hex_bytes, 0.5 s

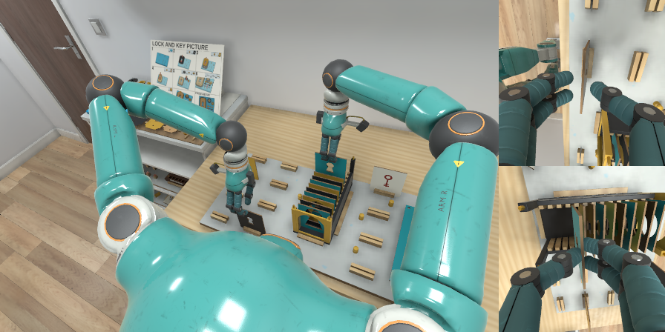R 138 592 591, -5 99 -9, -47 -10 -88, 0, tips 0 -7 144, 12 7 146, -12 7 146. L -119 649 491, -4 99 -10, 47 10 87, 18, tips 0 18 145, 12 -17 146, -12 -17 147. Base. Camera 798, -11 71 70, 99 16 0

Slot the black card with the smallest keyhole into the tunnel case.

8057EC8D6800800800FFF8008008008008008008008008007FF80F8D8800800800FB580077E7DC8008737DA8008817DC800800800
